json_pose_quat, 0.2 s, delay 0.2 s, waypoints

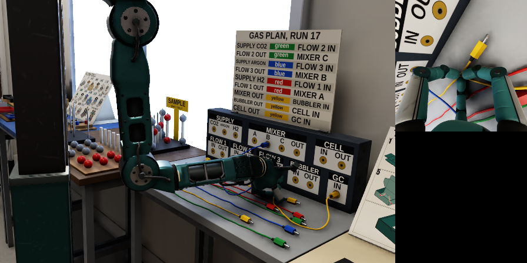R 536 93 10, 56 31 -77, -67 -37 -64, 7, tips 0 -13 137, 10 6 137, -10 6 137. Base. Camera -50 -882 456, 31 93 -22, 95 -31 3
{"arm": {"position": [0.536, 0.093, 0.010], "rotation": [0.294, -0.810, 0.477, -0.174], "gripper": 0.007, "thumb": [0.000, -0.013, 0.137], "index": [0.010, 0.006, 0.137], "middle": [-0.010, 0.006, 0.137]}, "base": [0.000, 0.000, 0.000]}

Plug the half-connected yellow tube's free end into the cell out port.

{"arm": {"position": [0.536, 0.093, 0.014], "gripper": 0.004, "thumb": [0.000, -0.011, 0.136], "index": [0.009, 0.006, 0.136], "middle": [-0.009, 0.005, 0.136]}}
